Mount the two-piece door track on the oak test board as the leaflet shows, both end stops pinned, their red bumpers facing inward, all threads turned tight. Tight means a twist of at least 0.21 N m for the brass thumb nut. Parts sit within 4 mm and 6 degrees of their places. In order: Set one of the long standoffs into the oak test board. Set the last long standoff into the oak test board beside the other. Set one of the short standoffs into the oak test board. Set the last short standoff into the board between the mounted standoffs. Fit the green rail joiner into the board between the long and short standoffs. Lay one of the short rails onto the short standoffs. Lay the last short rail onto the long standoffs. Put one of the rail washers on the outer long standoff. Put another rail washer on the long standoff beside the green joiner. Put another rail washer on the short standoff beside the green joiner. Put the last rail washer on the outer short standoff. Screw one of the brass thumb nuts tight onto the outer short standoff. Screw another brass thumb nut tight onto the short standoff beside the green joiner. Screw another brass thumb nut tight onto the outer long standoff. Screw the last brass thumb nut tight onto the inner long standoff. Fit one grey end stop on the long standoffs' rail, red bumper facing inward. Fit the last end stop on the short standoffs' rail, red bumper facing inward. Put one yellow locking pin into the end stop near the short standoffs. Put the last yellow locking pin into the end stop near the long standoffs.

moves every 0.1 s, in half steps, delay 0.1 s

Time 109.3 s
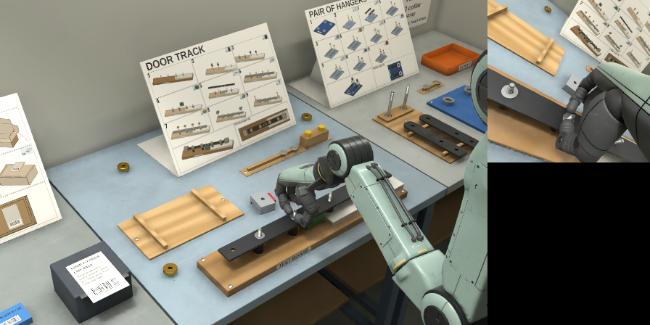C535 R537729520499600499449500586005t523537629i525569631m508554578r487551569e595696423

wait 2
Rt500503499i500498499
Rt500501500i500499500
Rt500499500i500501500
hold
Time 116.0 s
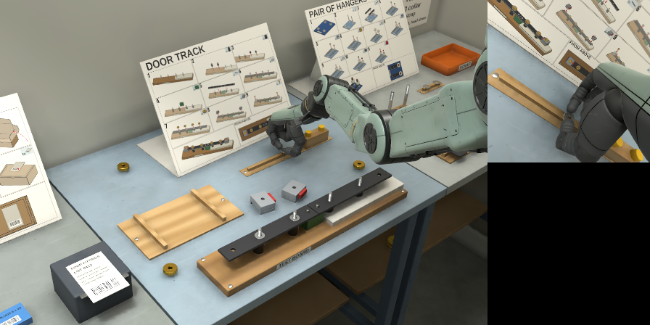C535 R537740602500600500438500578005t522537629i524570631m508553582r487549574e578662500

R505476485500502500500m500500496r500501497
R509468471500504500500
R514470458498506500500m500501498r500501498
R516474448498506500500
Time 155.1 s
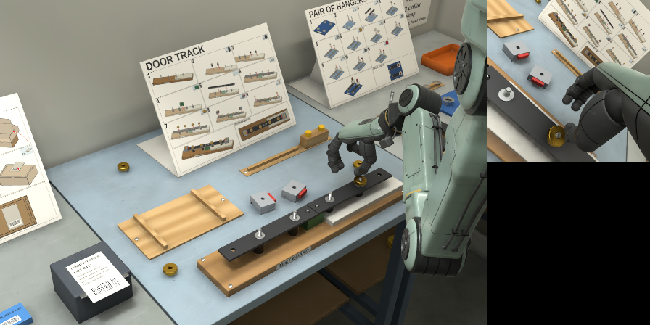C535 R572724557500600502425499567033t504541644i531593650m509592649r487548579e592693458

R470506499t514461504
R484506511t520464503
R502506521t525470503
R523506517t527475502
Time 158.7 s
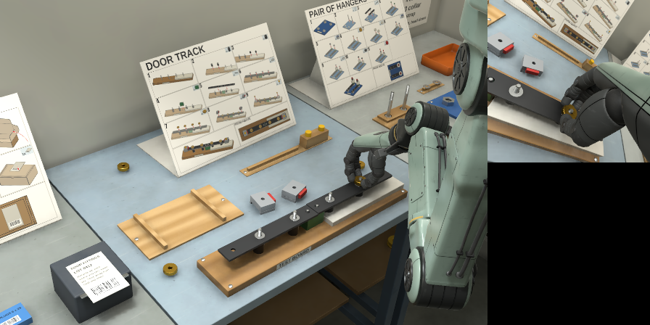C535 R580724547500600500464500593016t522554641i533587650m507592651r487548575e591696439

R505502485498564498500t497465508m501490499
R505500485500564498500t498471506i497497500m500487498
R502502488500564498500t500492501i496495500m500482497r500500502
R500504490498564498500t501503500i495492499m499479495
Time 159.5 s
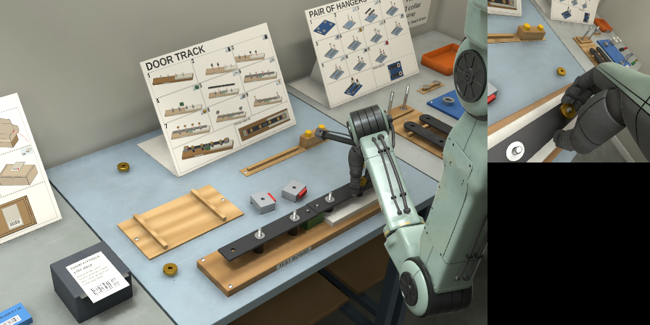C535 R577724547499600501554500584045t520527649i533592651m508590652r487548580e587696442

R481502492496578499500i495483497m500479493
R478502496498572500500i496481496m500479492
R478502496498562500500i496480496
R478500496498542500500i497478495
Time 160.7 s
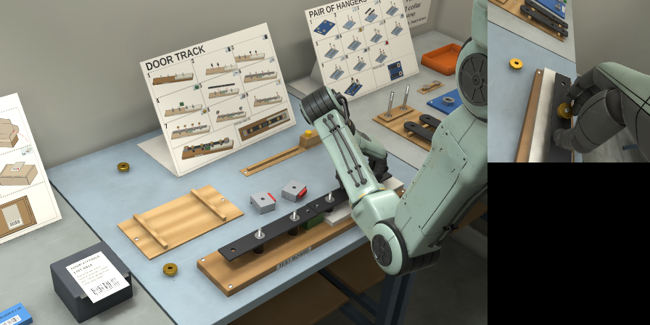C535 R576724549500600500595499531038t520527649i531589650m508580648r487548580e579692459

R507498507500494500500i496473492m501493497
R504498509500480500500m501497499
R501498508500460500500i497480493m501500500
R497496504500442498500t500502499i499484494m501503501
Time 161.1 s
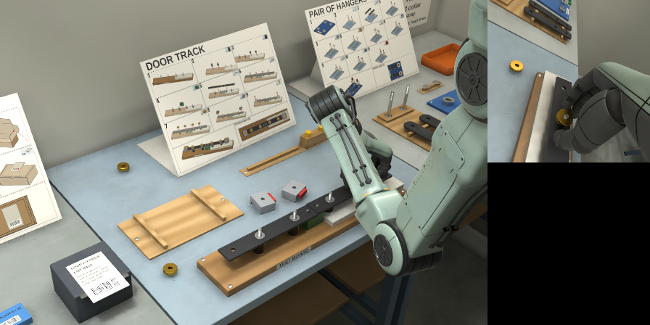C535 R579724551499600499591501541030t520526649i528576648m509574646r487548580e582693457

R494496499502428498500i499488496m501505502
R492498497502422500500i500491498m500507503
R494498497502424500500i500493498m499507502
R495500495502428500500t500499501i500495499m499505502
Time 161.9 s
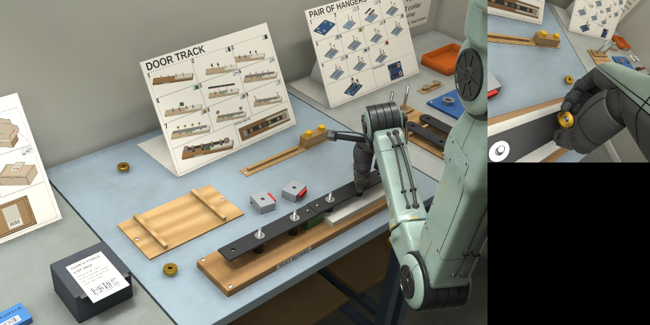C535 R579724551500600499510501599034t520527649i530577648m508584650r487548580e589696441

R500500498502434502500i501501501
R500500500500434502500i501502501
R502500500500446500500i500503501
R502498502502472500500i500505501
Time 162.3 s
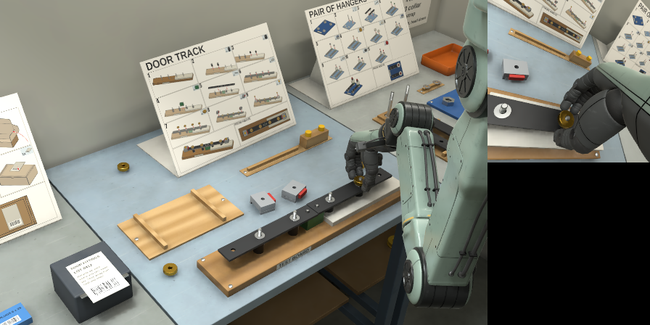C535 R579724551500600500462500593035t520527649i531579649m508584650r487548580e591696445

Ri500505501
Ri500504500
hold
hold
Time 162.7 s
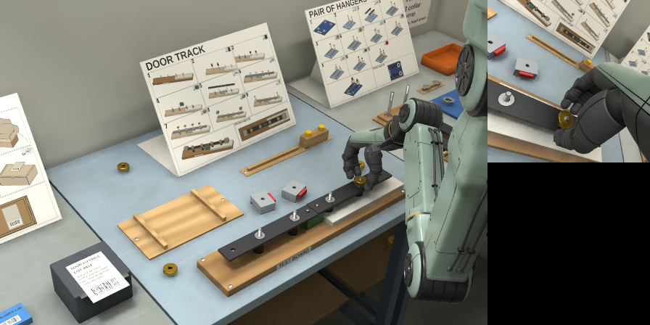C535 R579724551500600501455499590038t520527649i531584650m508584650r487548580e591695445

hold
R500504502
R500504502498500500500
hold
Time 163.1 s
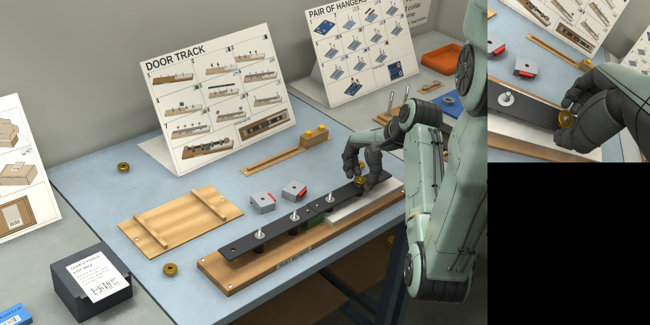C535 R579724552500600500456500590038t520527649i531585650m508584650r487548580e591695446

hold
Rt500505500i500497500m500497500
Rt500507500i500496500m500495500
Ri500496500m500495500
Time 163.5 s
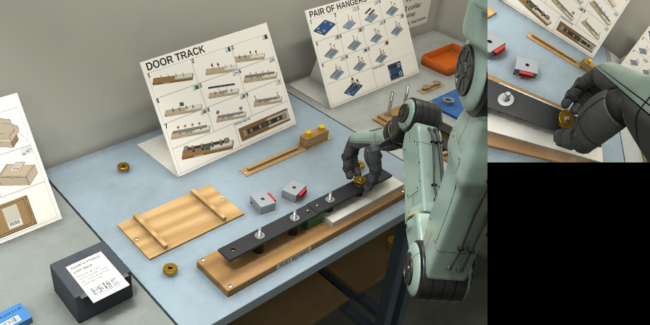C535 R579724552500600500456500590035t520529649i531583650m508583650r487548580e591695446

Rt500506499i500495500m500499499
Rt500500499i500495500m500500499
Ri500495500
Ri500495500
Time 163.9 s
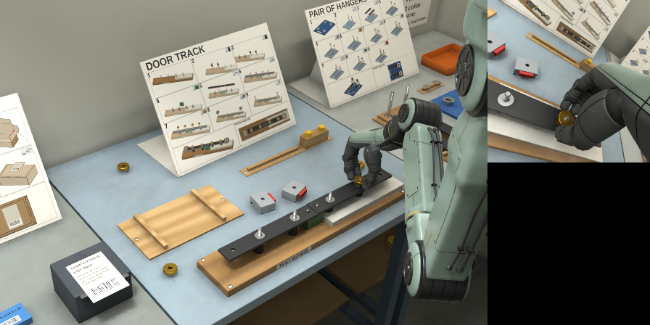C535 R579724552500600500456500590028t520533649i531577650m508582650r487548580e591695446

Rt500505499i500498499m500498499
Rt501515497i499494498m500493498r500501497
Rt501518495i499493497m500492497r500500496
R500500498500508500500t501517496i499492498
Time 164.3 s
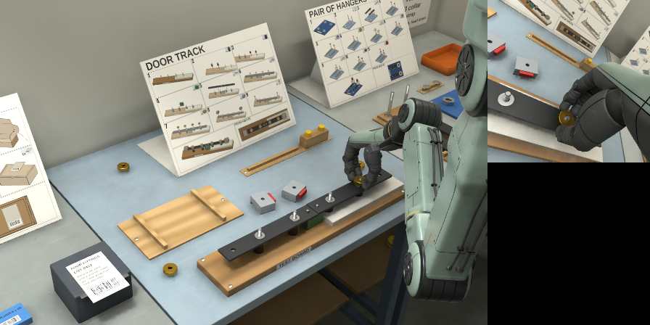C535 R579724551500600500456500590022t520535648i531576650m508577648r487549577e591695446

R501500496502522500500t502519495i498489497m499495499r500500497
R501502494502536500500t502522493i498487496m499493498r500500497
R499504492500552500500t503525491i497485495m499491497r500500497
R499504492498562500500t505528489i497482493m500488495r500500497
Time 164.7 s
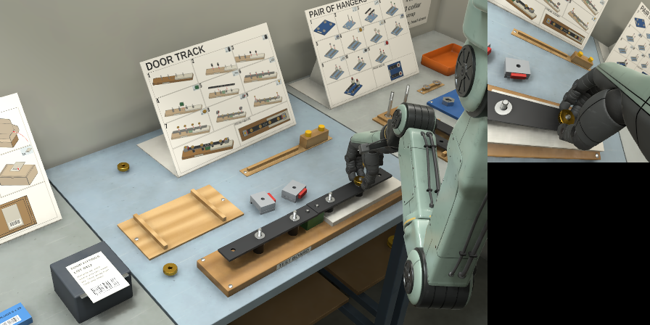C535 R579724551499600500481499598019t516539647i532576650m508578649r487548573e590696441

R499506492498562500500t508530488i496480493m500485494r500501497
R498504491498562498500t510529488m499483493r500501497
R498504491498564498500t513529488m499482492r500501497
R498504491498566500500m499480492
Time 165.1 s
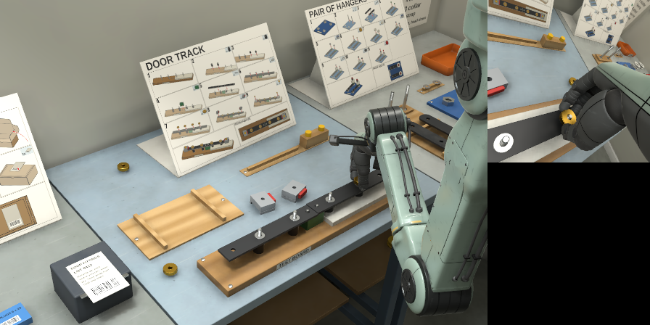C535 R578725551500600501527499596017t511541646i532575649m507580649r487549570e589696440

R497504493498568500500t516528489r500501498
R497504493496572499500
R495504495496574499500t518528489r500502499
R497504495496574499500t516530488i495479492m499476490
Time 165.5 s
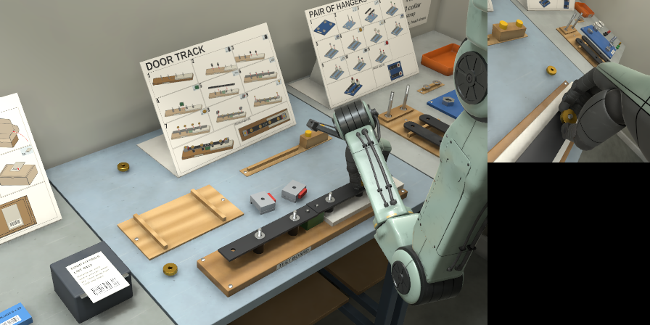C535 R577724551500600502571499570017t517542646i532573649m508582650r487551568e585695448

R499504494496568499500
R500504488494558501500t498526488i497485494m499478492
R497504481494538501500t493516493m499479493
Rt493513494
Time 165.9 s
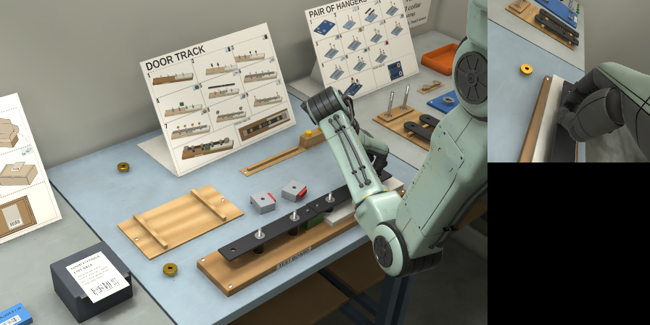C535 R577724553500600502593499537000t532559641i530568648m508581650r487552568e580692460

R498504479496506499500i498487495m499478492
R498506479t493513494i497484494m499476491
R498506479496502501500t495512494m499477491
Rt494506498i498488496m499480493r500499501
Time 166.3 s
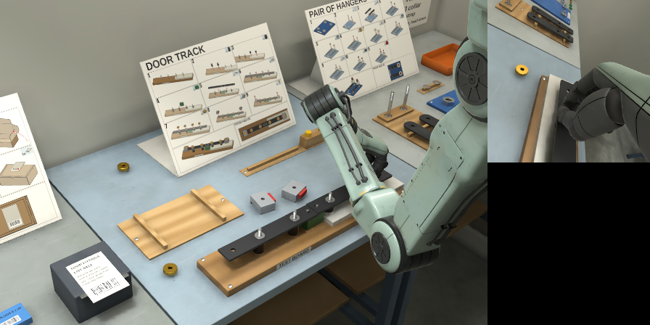C535 R577724553501600502593499535000t532562640i530569649m508581651r487552568e579692460

Rt490485505i500503499m500493496r500498506
Rt488467508i501514501m500504499r500497508
Rt488463509i501515501m500507499r500499506
Rt485457508i501519501m500507499r500499507
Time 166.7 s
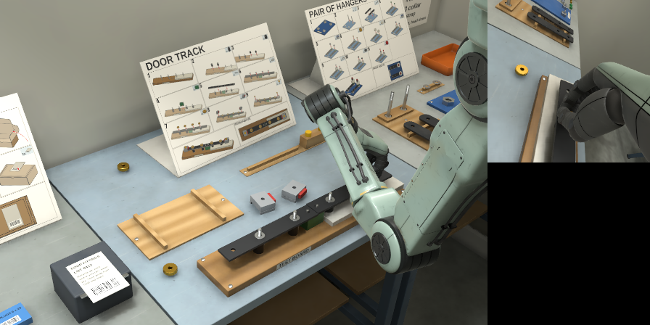C535 R577724552500600501594499535022t527542646i531581650m508586650r487549575e579692460

Rt489471502i500511500m500505499
Rt495487500i500507500m500502500
Ri499500500m500500501
Rt500500501i500501500m500501500
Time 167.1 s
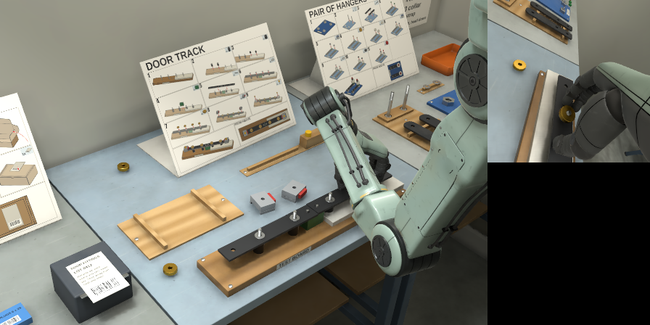C535 R577724551500600501594500535055t516517648i531591650m508590650r487549579e580692459

R498504500t503512500i500497500m500498500r500500499
Rt504522497i500493499m500494498r500500497
Rt505532494i499487498m500488497r500500496
Rt501498500i500500501m500501500r500500501
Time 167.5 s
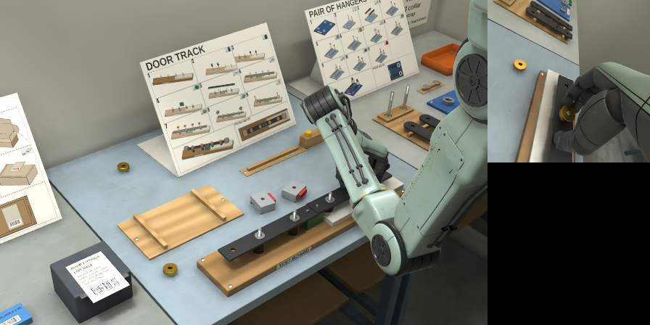C535 R576725551500600500594500534031t520536646i531586649m508586648r487549577e580692459

R506502503498484500500i500503501m500504502
R509498504498462500500m500506502
R511498504500442500500t500493501i501505501m500502501
R508500503500428502500t500497501i501504500
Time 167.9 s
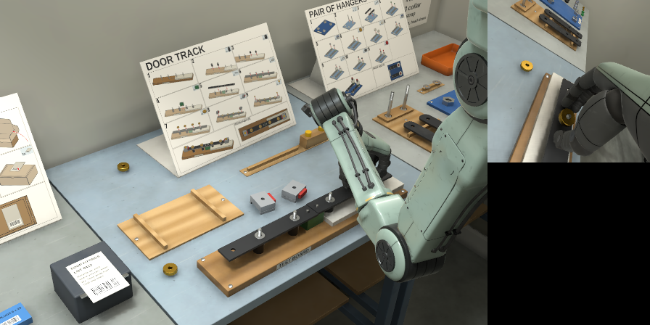C535 R578724552500600500582500557046t519524648i531589650m508590650r487549579e583694454

R504500501500422502500t500499501i500501500
R502500498502426500500
R500500500502430500500t500501500
R500500500502432500500i500499500
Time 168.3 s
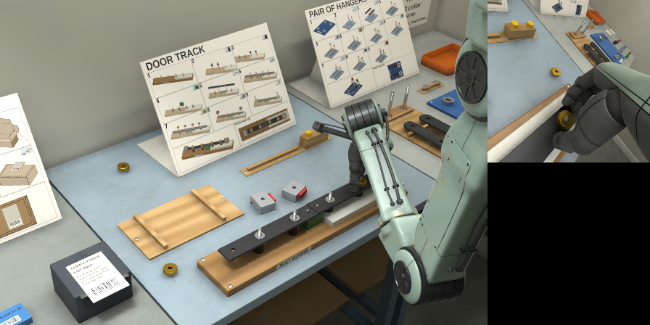C535 R579724552500600499539500592048t519523649i531590650m508589650r487549579e588696443

R502500500502434500500
R502500500500436500500
R502500500500438502500i500499500
R500500502500438502500
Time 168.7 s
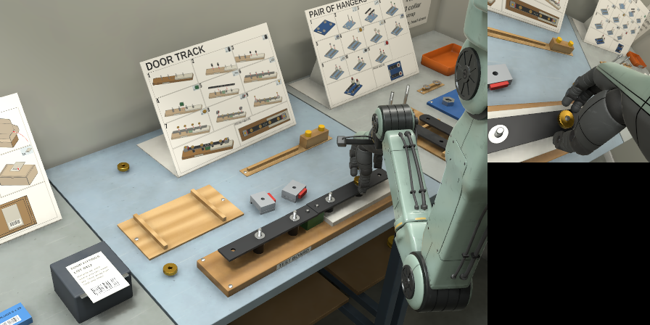C535 R579724551500600499491501600046t519524649i531589650m508589650r487549579e590696441

R500500502502436500500
R502500500500436500500
R502500500500434502500
R502500500500430502500
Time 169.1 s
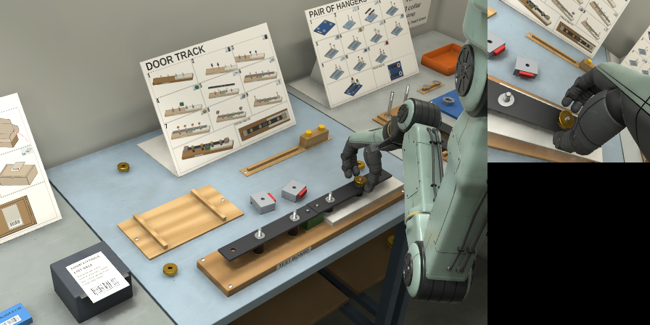C535 R579724552500600500445500583046t519524649i531588650m508589650r487549579e592695448

R502498502500444500500
R500498502500474500500
hold
hold
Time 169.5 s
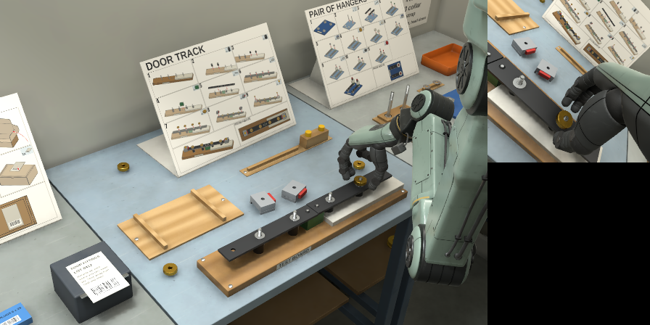C535 R579724552500600501425499566046t519524649i531588650m508589650r487549579e594694454

hold
hold
Rt500503500i500497500m500498500
Rt500506500i500494500m500494500
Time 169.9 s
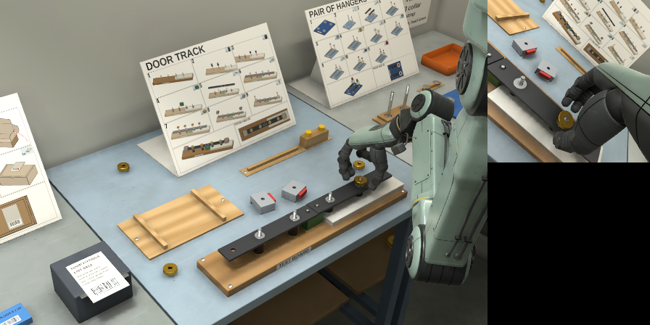C535 R579724552500600500426500567045t519524649i531588650m508589650r487549579e594694454

Ri500494500
Rt500505500i500494500m500494500
Rt500505500i500494500m500494500
Rt500505500i500494500m500494500
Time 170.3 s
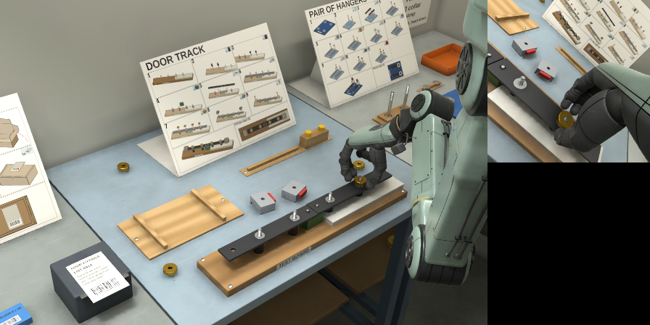C535 R579724552500600500426500567031t519530649i531580650m508581650r487549579e594694454

Rt500505500i500494500m500494500
Rt500506500i500494500m500494500
Rt500500499i500496500m500494500
Ri500499499m500497499
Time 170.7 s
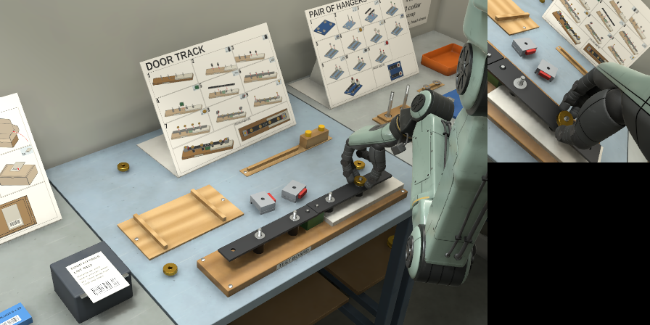C535 R579724552500600500426500567023t519533650i531575651m508575651r487549579e594694454

Rt501517495i499491497m500494497r500500499
Rt503532490i498485495m499488494r500500496
R502500498500502500500t505542484i497480493m499483492
R503502496500514500500t505540484m499483492r500500496
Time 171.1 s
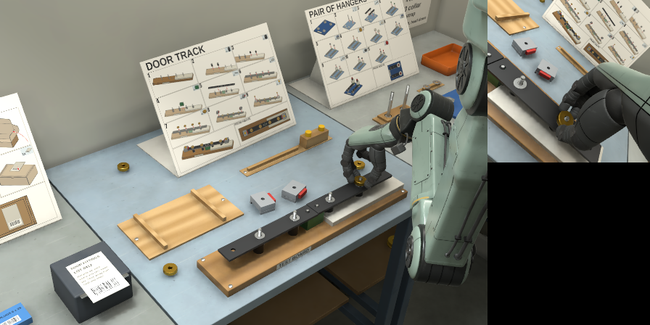C535 R579724552500600500426500567019t519536648i532574650m508574650r487549576e593694454

R503504494498530500500i496480492r500500497
R503504492498550500500t505534486i495481493m499484492r500500497
R504506489500564498500t507537485i495479492m499482491r500500497
R502506488500568498500t510536485m500481491r500501497
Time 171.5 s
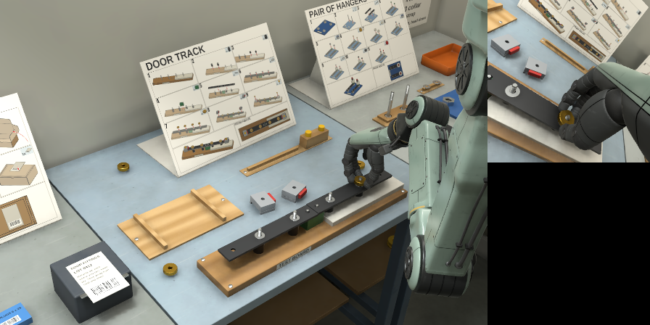C535 R579724551499600501458499591016t511540647i533574650m507577650r487549572e591695445

R504506491498568498500t514535486m500478490r500501497
R502506490498566500500t517533487m500476489r500501497
R500506490498564500500t518533487i494479492
R500506490496564497500t518533486m498474488r500501498
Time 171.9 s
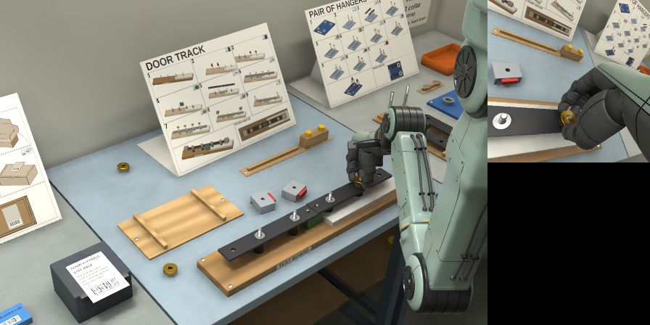C535 R578724551499600501499499600016t510540647i533572650m510579651r487550569e590696439

R500506490496566497500t520533486r500502499
R500506490496568499500
R501506492496570499500
R504506491496570499500t501531486i496485494m500474490
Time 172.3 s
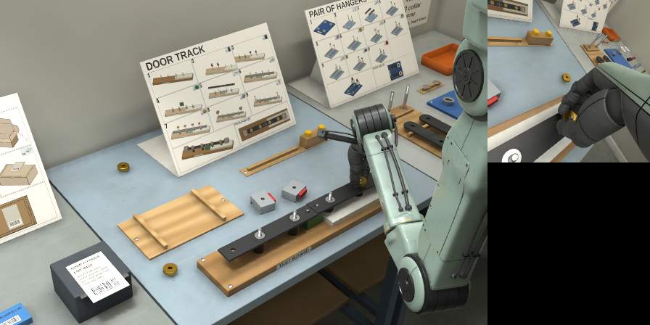C535 R576724552500600502545499589000t531556642i530565648m507580651r487552568e588696443

R507506485496564499500t493517492
R505506483496552499500i498487494
R504508480496530499500i498485494m499474489
Rt494513494m498473489
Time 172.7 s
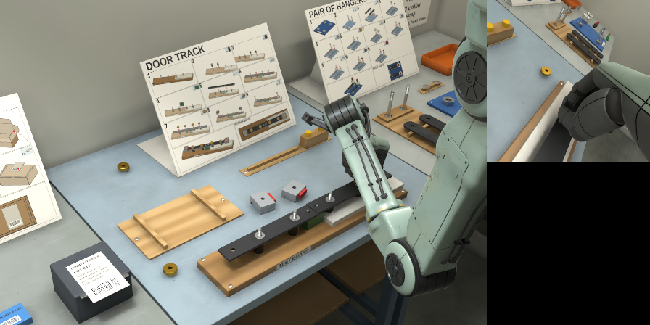C535 R576724553500600502573498568000t531560641i530567649m509581652r487552568e584695450

Rt494513494
Rt494514494i497484494
Rt495512494i498485494m498476490
Rt492499500i499495497m498482492r500499503
R506510479t490478506i500510500m499496496r500499506
Rt489467508i501517501m499504498r500496509
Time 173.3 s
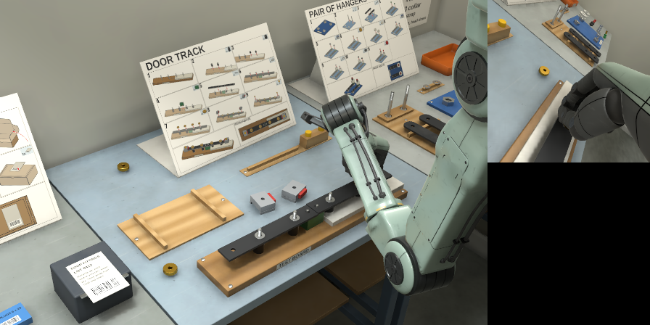C535 R576724553500600502573498568000t531560641i531567649m509581652r487551569e584695450

Rt487462508i501518501m499505498r500497508
Rt484459508i500512501r500499506
Rt492481501i499505500m499502499r500500503
Rt496489500m499500500
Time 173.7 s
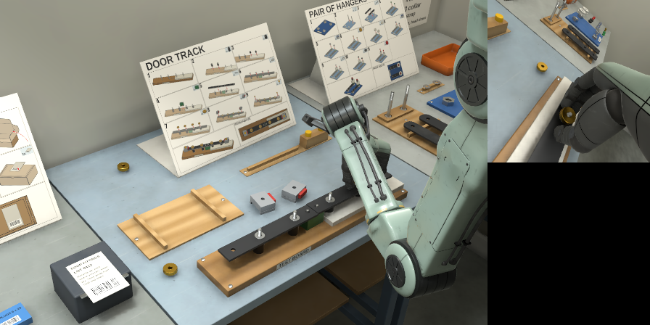C535 R577724550500600501574499567043t518524649i531586650m508587650r487548579e585695449

Rt499496500m500499500
Rt500498500i500499500
Rt502504500
Rt504517498i500494499m500495499r500501497
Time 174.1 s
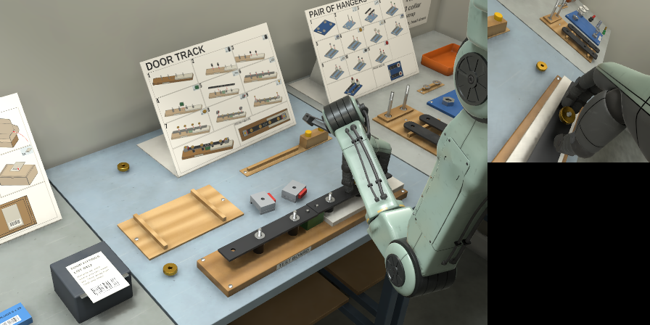C535 R577724550500600500574500567047t517521648i530587650m508586649r487548580e584695449

Rt504529495i499488498m500490497r500500496
R500500500t504529493i499487497m499489496
R498486500t500492502i500501501m500502501r500500499
R497468504498496500500t499482504i500505501m500505502r500500504
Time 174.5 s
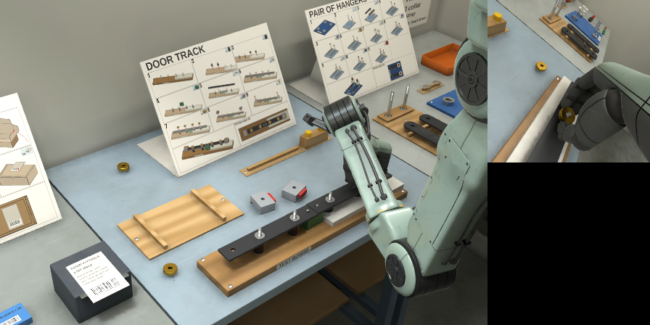C535 R578724550500600500574500567022t520542645i531583649m508582648r487548576e584695449

R500452520500486500500t499479504m501506502
R505462525500484500500t500492501
Rt500499500m500501500
R501498504t500503499i500499499m500499499
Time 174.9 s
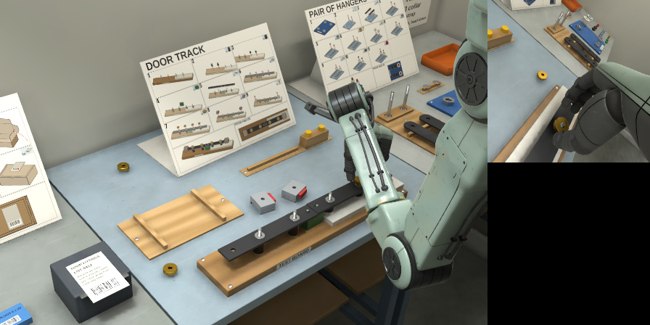C535 R578717554500600500568500573046t519523649i531587650m508588650r487548580e584694454

hold
hold
R510502536500476500500
R518506577500454500500
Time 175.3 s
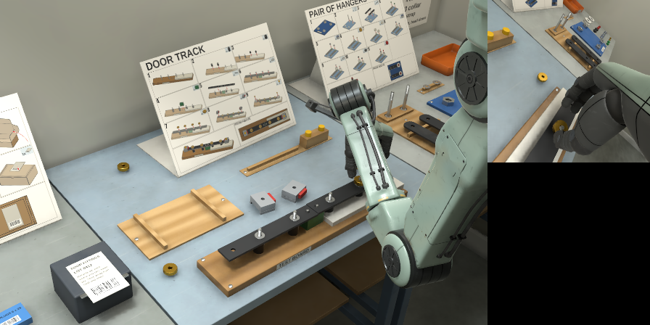C535 R578717555500600500566500575042t519525649i531586649m508587650r487548580e584694455

R524520590502450500500
R523534586502450500500
R519540583502450500500
R520540581502452500500
